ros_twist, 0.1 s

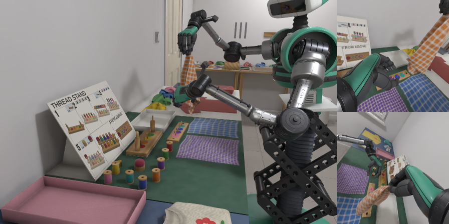R 525 19 391, 0 20 -98, 35 92 18, 0, tips 14 39 125, 19 50 125, 4 48 126, -13 47 122, -27 48 110. L 502 171 196, -12 -76 -64, -98 20 -6, 32, tips 15 -23 124, 21 -70 125, 4 -70 126, -13 -70 122, -28 -72 109. Base. Camera 331 1307 496, 21 -93 -30, -97 -22 1

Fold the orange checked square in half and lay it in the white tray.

right_twist: {linear: {x: 0.000, y: 0.000, z: 0.000}, angular: {x: -0.10, y: 0.11, z: 0.34}}
right_gripper: {position: 0.000}
right_thumb: {thumb_x: 0.000, thumb_y: 0.000, thumb_z: 0.000}
right_index: {index_x: 0.000, index_y: 0.000, index_z: 0.000}
right_middle: {middle_x: 0.000, middle_y: 0.000, middle_z: 0.000}
right_ring: {ring_x: 0.000, ring_y: 0.000, ring_z: 0.000}
right_little: {little_x: 0.000, little_y: 0.000, little_z: 0.000}
left_twist: {linear: {x: 0.000, y: 0.000, z: 0.000}, angular: {x: 0.00, y: 0.00, z: 0.00}}
left_gripper: {position: 0.032}
left_thumb: {thumb_x: 0.000, thumb_y: 0.000, thumb_z: 0.000}
left_index: {index_x: 0.000, index_y: 0.000, index_z: 0.000}
left_middle: {middle_x: 0.000, middle_y: 0.000, middle_z: 0.000}
left_ring: {ring_x: 0.000, ring_y: 0.000, ring_z: 0.000}
left_little: {little_x: 0.000, little_y: 0.000, little_z: 0.000}
cmd_vel: {linear: {x: 0.000, y: 0.000}, angular: {z: 0.00}}
